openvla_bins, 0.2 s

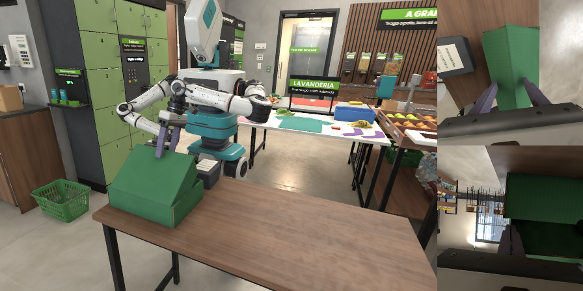R -340 75 989, -44 46 -77, 89 13 -43, 3. L -209 31 928, -26 95 17, -38 6 -92, 73. Base. Camera 558, 2 -93 -36

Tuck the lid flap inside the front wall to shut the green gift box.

128 128 128 128 128 128 8 127 131 128 128 127 128 137 128 128 128
